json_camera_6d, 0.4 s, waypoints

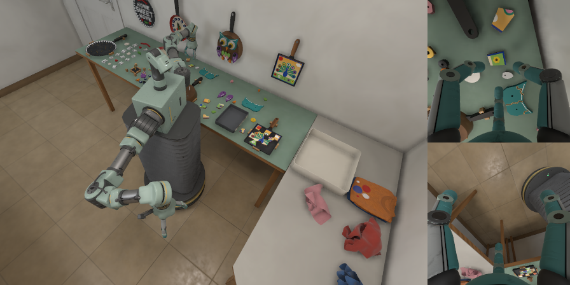R -199 314 906, -5 59 80, 2 -80 60, 142, tips 0 -82 147, 71 41 147, -71 41 147. L -193 -762 1832, -11 50 86, 51 -71 48, 55, tips 0 36 147, 31 -18 147, -31 -18 146. Base. Camera 1128, 5 -60 -80
{"right": {"position": [-0.199, 0.314, 0.906], "rotation": [-0.999, -0.049, -0.025, 0.024, -0.802, 0.596], "gripper": 0.142, "thumb": [0.000, -0.082, 0.147], "index": [0.071, 0.041, 0.147], "middle": [-0.071, 0.041, 0.147]}, "left": {"position": [-0.193, -0.762, 1.832], "rotation": [-0.855, -0.487, 0.179, 0.507, -0.713, 0.484], "gripper": 0.055, "thumb": [0.000, 0.036, 0.147], "index": [0.031, -0.018, 0.147], "middle": [-0.031, -0.018, 0.146]}, "base": [0.000, 0.000, 0.000]}

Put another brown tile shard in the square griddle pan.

{"right": {"position": [-0.199, 0.313, 0.906], "rotation": [-0.999, -0.049, -0.025, 0.024, -0.803, 0.595], "gripper": 0.142, "thumb": [0.000, -0.082, 0.147], "index": [0.071, 0.041, 0.147], "middle": [-0.071, 0.041, 0.147]}, "left": {"position": [-0.200, -0.754, 1.850], "rotation": [-0.987, -0.089, -0.131, 0.017, -0.881, 0.473], "gripper": 0.054, "thumb": [0.000, 0.035, 0.146], "index": [0.030, -0.018, 0.147], "middle": [-0.030, -0.017, 0.146]}, "base": [0.000, 0.000, 0.000]}
